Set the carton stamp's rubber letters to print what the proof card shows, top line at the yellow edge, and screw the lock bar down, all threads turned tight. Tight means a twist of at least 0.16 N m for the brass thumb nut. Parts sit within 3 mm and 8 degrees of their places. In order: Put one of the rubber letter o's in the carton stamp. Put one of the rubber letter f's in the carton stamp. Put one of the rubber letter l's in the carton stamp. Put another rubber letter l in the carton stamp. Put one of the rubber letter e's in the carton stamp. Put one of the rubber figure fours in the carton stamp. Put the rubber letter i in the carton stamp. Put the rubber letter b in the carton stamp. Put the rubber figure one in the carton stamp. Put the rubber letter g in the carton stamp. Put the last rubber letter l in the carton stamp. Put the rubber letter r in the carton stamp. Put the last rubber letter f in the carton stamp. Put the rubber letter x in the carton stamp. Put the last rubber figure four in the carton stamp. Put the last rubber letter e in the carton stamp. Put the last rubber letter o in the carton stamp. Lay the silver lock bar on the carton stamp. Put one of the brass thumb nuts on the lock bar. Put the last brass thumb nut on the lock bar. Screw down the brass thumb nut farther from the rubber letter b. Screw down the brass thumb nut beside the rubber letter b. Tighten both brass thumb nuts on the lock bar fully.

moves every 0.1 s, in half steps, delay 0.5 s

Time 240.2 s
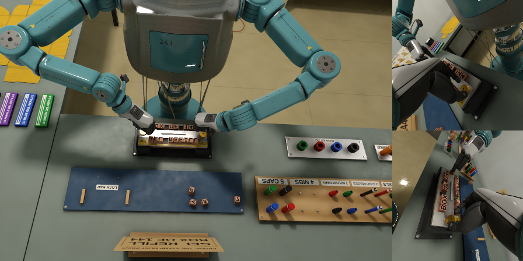C562 R474728370500600500592500461015t515526624i516568625m506544570e385668404 L527728371501600499597499475016t516475624i516432625m506457571e609663394

R499502503500412500500 L504500494498410501500
R500502500500402500500 L503502497498400501500
R500504500501392502500 L502504499498392501500
R499510498501386502500e594500449 L500510500498386501500
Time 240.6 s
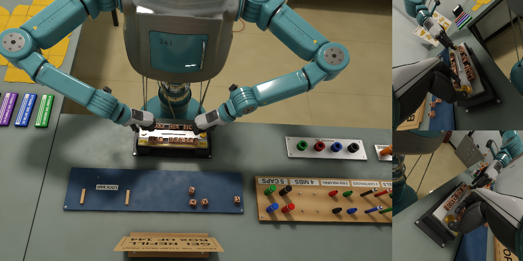C562 R474728370500600499599500517015t515526624i516569625m506544572e389666399 L527728371501600500595499530016t515475624i516432625m507457574e615658398

R499516498501392502500t500504500i499497500e589496457 L500516500498390501500t500496500i500503500
R497516499498414501500i499496500e568498471 L500518500498412501500
R498512501498442501500t500504500 L500514500499442498500t500496500i500504500
R500506500498472501500t500499500i500495500 L500508500499472498500t500496500i500504500
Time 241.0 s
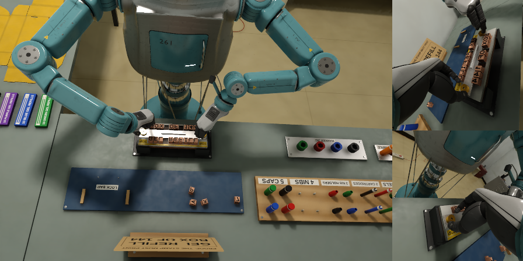C562 R474728371501600500567500574015t515526624i516569625m506543574e400669390 L527728371501600500556499583016t515475624i516432625m507457574e615672401

Ri501495500 Lt500501500
Ri501495500 Lt500499500i500501500
Rt500504499i500497499 Lt501493498i501505498m500500499
Rt501511498i501493498m500500498 Lt501487497i501510497m500500497
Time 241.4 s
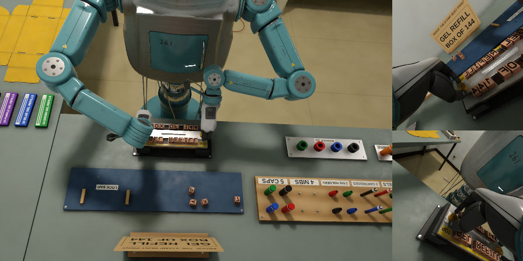C562 R474731371501600500504500600012t515528624i515566625m506543574e417669382 L528731370499600499490501599011t515472624i516434625m507457574e600685394

Rt501516496i502488496m500500497 Lt501486496i501512496
R499500498500508500500t501513497m500500497 L500500500502508499500m500500497
R500500500500528500500t500507498i501493498m500500497 L500498500500528500500t502487496i502512496m500500497
R500500500500556500500t500504499i500495498m500500497 L500498500500556500500m500500497e553464517
R500500500500586500500m500500497 L500498500500588500500m500500497
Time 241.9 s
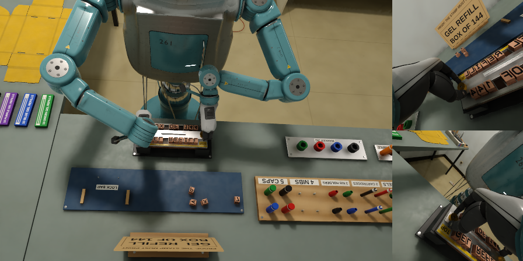C562 R474732371500600500496500600011t515528624i515563625m506544574e420669381 L528731370500600499482501598009t515470624i516436625m507457573e596687393

R500500500500606500500t502505499m500500497e416502539 L499498498502606499500
R500498500499610498500t502506499m500500497 L497496499500610500500t500487496m500500497
R500498500499606498500t502508498i501493498m500500497 L497496499500608500500e543432518
R501498502499596498500t502509498i501492498m500500497 L497496499501596502500m500500497
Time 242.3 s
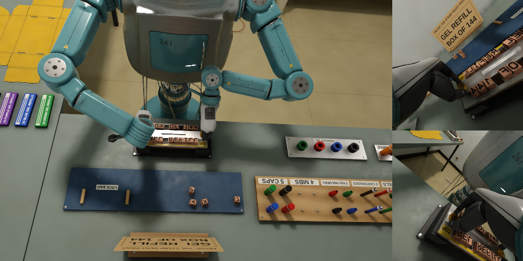C562 R474732371500600500510500599009t515530624i516563625m507544570e418670382 L528732371500600499496501600008t516469624i515437625m507457569e599686394

R503498501501586497500t503511497i502491497e445486541 L496496499501586502500e502442487
R503498501501580497500t503513497i502489497m500501498 L496498501501580502500
R502498499500578500500 L496498501500578500500m500499499
R502498499500576500500 L497498503500576500500
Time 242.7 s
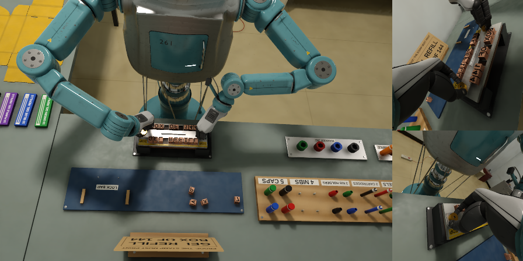C562 R474732371499600499575501567009t514529624i515562625m507544566e403670389 L528732370501600500565499576008t516469624i516437625m507457566e614675401

R501498497499576498500t503514496i501489497 L497498503500578500500e473520478
R501498497499580498500e483520523 L498498505501582502500e467542478
R499498496500582500500 L498498505503584501500
R499498496500588500500 L499500504502590499500
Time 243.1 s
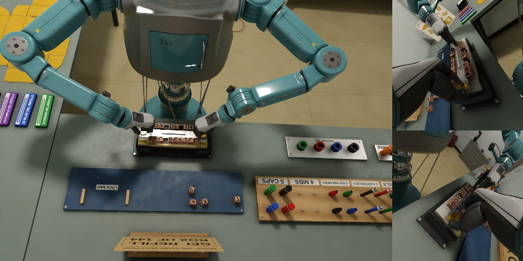C562 R474732371499600500599501510009t515529624i516561625m507544564e390668398 L527732370501600500597499524008t516469624i516437624m507457564e615663399

R499498498499600498500 L499500503499600498500
R498500501499610498500 L499500503499608498500
R498500501498614501500 L501500502501614497500e406498453
R500500500498608501500 L501500502501608497500e410486458
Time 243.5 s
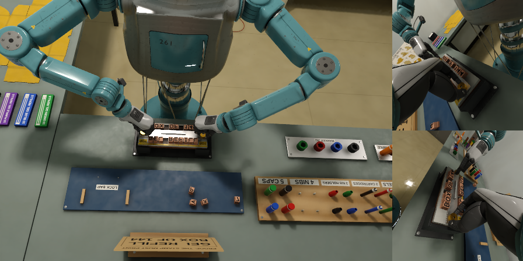C562 R474732370499600500590501456009t515529624i516561625m507545563e385668403 L527731371500600499595500469008t516469624i516437624m507456563e610665395

R500500500498588501500 L501500502501586497500
R498500501501560502500t502508498i501493498e557532475 L501500504501558497500t499492498i501507498e453488481
R500500500501530502500t501501500i500499500 L501498502499530498500t500499500i500501500
R500496500501500502500t500499500i500501500 L499494503499502498500t500501500i500499500
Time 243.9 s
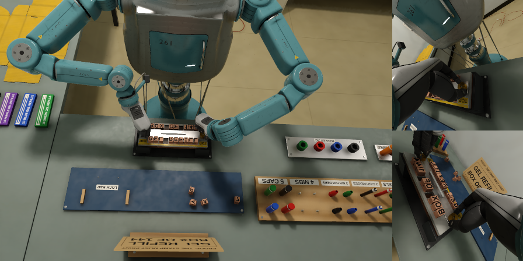C562 R474732370500600501538500408009t515530624i515562625m507545563e389679403 L527732371499600499551499414008t516469624i516437624m507456563e597669387

R500490500501472502500t500499500i500501500 L501490502499474498500t500501500i500499500
R500484500501444502500t500498500i500502500 L501486502499444498500t500502500i500498500
R500484500501412502500t500498500i500502500e425442529 L501486502500412500500m500500501
R500488500501392502500i500504500m500500502e418430538 L499488503501392502500t499503500i500498500m500501505
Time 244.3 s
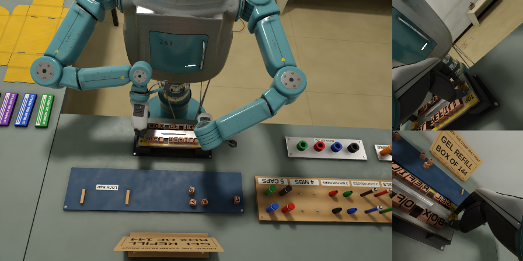C562 R474732370501600500485500401009t514529624i515562625m507545563e403689397 L527732371499600500499500400009t516470624i516437625m507456563e583667380

R499492498500388500500m500497504e433434537 L500492500501388502500i500498500m500500506
R501498497502392499500t501499500i500503500m500499507e455438523 L500496500501394502500t499502500m500500506
R501498497502402499500 L498500501501404502500m499500506
R502498499501412497500m500500503 L498500501501412502500m500501504e555482540
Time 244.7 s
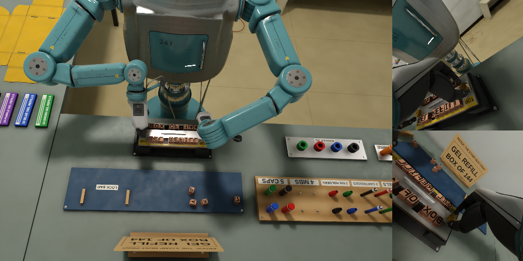C562 R474729370500600500512500401012t514527624i515564625m507545563e399686398 L527729371500600499526499403011t517471624i516435625m507456563e586666381

R501500502501418497500m499500502 L498500501500416500500i499499500m500501503
R498500501500420500500m499500502 L499498498500420500500m500500502
R499500503500420500500m500500502 L499498496501422502500
R501502504500418500500m500500502 L499500498501420502500e522522526
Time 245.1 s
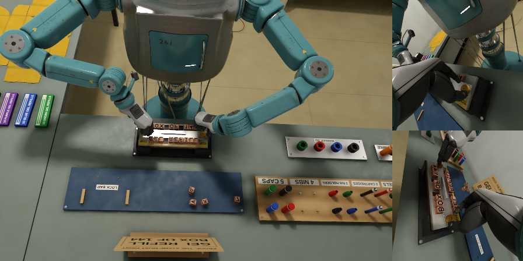C562 R474728370499600500579501438014t515526624i515568625m507543568e386672404 L527728371501600499587499450015t516474624i516433625m507456570e604665390

R501502504502414499500m500500502 L501500497501416502500e517558530
R501500502500410500500 L503500497500410500500
R500500500500404500500m500501502e565506451 L505500496498402501500
R497502499500396500500 L501500497498396501500
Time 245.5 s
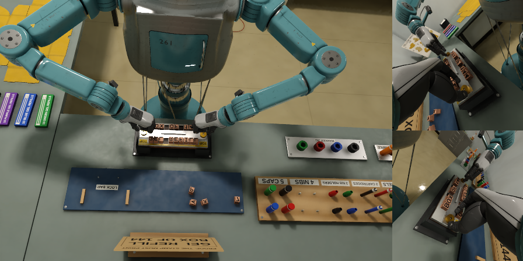C562 R474728370499600500600501493015t515526624i515569625m506543571e386666401 L527728371501600499600499507015t516474624i515432625m506457574e613661397

R497508499500390500500 L502508499498388501500
R500514500501386502500t500502500i500498500e592500456 L500514500498384501500t499499500
R500516500499402503500t500505500i500495500e581496464 L500516500498400501500t499496500i500503500
R500514500498426501500i500495500e558496479 L500516500499426498500
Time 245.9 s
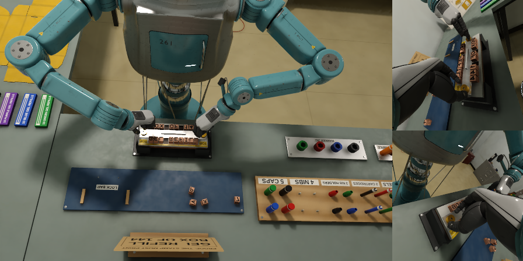C562 R474728371500600500585500553015t515526624i515569626m506543573e395668394 L527728371501600500577499564015t516474624i515431625m506457574e617669402

R498512501498458501500t500505500i500495500 L500512500499458498500t500496500i500503500
Rt500499500i500494500 Lt500496500i500504500
Rt500503499i500495499 Lt501501500
Rt500510497i501491497m500500497 Li500501500
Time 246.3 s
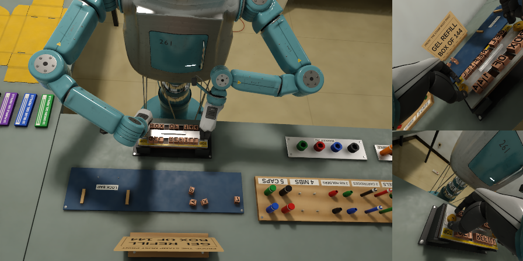C562 R474730371500600500522499598014t515526624i515568626m506544574e412669384 L527730371499600500508500600015t515474624i515431625m506457574e606682397

Rt501516495i502487495 Lt501495499i501503499
Rm500500497 Lt501488497i501508498m500500497
Rt501515496i502486496m500500497 Lt501491498i501506498
R500500500500518500500m500500497 L500500500500518500500i501506498m500500497
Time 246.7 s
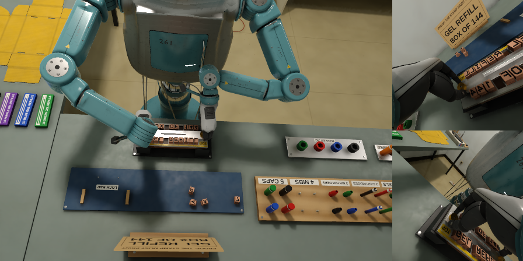C562 R474732371500600500496500600011t515528625i515563626m506544574e420669381 L528731371500600499482501598010t514471624i515435625m506457574e597688394

R500500500500540500500m500500497 L500500500500540500500m500500497
R500500500500572500500m500500497 L499498498500572500500t501492498i501506499m500500497
R502500499500598500500e424504532 L499498498502600499500t500491498i501507499m500500497
R502500499500610500500m500500497 L499498498500610500500t500490497i501508498m500500497
